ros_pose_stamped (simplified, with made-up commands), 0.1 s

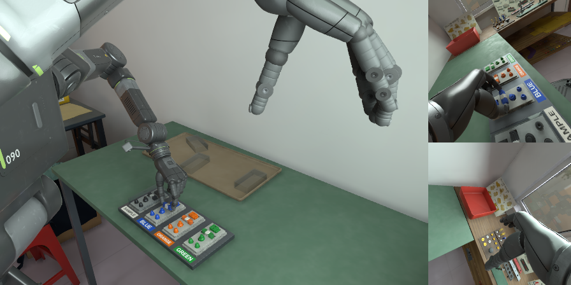R 581 -179 535, -1 -1 -100, 100 0 -1, 96, tips 15 -12 123, 21 106 124, 4 106 125, -13 107 122, -28 104 102. L 254 276 47, -4 -24 -97, -80 59 -12, 23, tips 16 -19 124, 15 -71 126, 7 -45 62, -10 -43 56, -22 -42 51. Base. Camera 529 -522 661, -14 88 -45, 99 14 -3
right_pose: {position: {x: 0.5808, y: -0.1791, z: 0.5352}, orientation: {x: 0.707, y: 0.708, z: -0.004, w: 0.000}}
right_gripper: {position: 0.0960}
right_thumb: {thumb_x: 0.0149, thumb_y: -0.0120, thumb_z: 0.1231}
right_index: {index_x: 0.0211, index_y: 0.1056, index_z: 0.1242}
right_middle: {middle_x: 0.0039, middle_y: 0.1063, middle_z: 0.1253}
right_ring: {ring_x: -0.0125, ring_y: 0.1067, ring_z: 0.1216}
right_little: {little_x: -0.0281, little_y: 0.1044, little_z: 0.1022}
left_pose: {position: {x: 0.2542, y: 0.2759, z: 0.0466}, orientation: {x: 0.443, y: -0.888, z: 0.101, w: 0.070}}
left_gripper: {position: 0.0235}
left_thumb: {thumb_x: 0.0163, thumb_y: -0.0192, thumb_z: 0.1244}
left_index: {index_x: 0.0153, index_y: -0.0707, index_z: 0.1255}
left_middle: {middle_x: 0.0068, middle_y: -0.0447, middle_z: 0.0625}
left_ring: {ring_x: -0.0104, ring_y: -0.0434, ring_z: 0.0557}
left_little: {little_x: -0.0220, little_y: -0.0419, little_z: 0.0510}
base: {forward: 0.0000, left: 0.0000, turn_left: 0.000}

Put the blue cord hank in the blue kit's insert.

right_pose: {position: {x: 0.5799, y: -0.1787, z: 0.5356}, orientation: {x: 0.707, y: 0.708, z: -0.004, w: 0.000}}
left_pose: {position: {x: 0.2528, y: 0.2828, z: 0.0481}, orientation: {x: 0.448, y: -0.886, z: 0.098, w: 0.067}}
left_gripper: {position: 0.0083}
left_thumb: {thumb_x: 0.0173, thumb_y: -0.0321, thumb_z: 0.1223}
left_index: {index_x: 0.0167, index_y: -0.0586, index_z: 0.1231}
left_middle: {middle_x: 0.0068, middle_y: -0.0447, middle_z: 0.0624}
left_ring: {ring_x: -0.0102, ring_y: -0.0428, ring_z: 0.0558}
left_little: {little_x: -0.0213, little_y: -0.0410, little_z: 0.0517}
base: {forward: -0.0002, left: 0.0000, turn_left: 0.000}
